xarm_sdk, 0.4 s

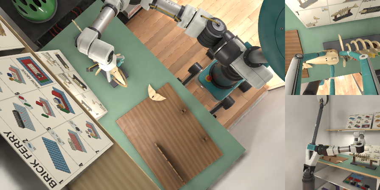R 543 -411 148, -1 1 -100, -68 -74 0, 56, tips 0 -35 199, 30 17 199, -30 17 199. Base. Camera 624 -103 1468, -8 -9 -99, -73 68 0
arm.set_servo_cartesian([543.2, -411.1, 147.9, 179.9, 0.7, -42.6])
arm.set_gripper_position(273)
arm.move_thumb(0.0, -34.6, 199.0)
arm.move_index(29.9, 17.3, 199.2)
arm.move_middle(-30.0, 16.5, 199.0)
base.move(0.0, 0.0, 0.0)

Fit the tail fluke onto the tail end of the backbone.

arm.set_servo_cartesian([536.9, -389.1, 182.7, 180.5, -0.2, -47.1])
arm.set_gripper_position(224)
arm.move_thumb(0.0, -30.2, 198.0)
arm.move_index(23.1, 13.5, 198.2)
arm.move_middle(-23.2, 12.7, 198.0)
base.move(0.1, -0.1, 0.0)
